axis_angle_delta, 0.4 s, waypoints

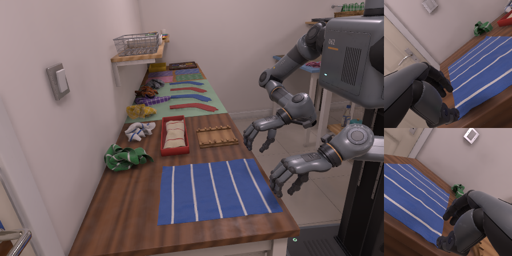R 387 -26 862, 36 1 -93, 93 2 36, 33, tips 17 22 124, 26 71 125, 6 72 125, -15 72 121. L 381 224 865, 37 0 -93, -93 -2 -37, 33, tips 17 -22 124, 26 -72 125, 6 -72 124, -15 -71 121. Base. Camera 632 783 1325, -1 -91 -41, -100 5 -8

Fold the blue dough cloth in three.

right position: 10.2 0.8 0.5; rotation: -0.03 1.00 0.00 18.0; gripper: 3.3; thumb: 0.0 0.0 0.0; index: 0.0 0.1 0.0; middle: 0.0 0.0 0.0; ring: 0.0 0.0 0.0
left position: 10.1 -0.3 0.5; rotation: 0.02 1.00 0.00 19.0; thumb: 0.0 0.0 0.0; index: 0.0 0.0 -0.1; middle: 0.0 0.0 0.0; ring: 0.0 0.0 0.0
base: 0.0 0.0 0.0
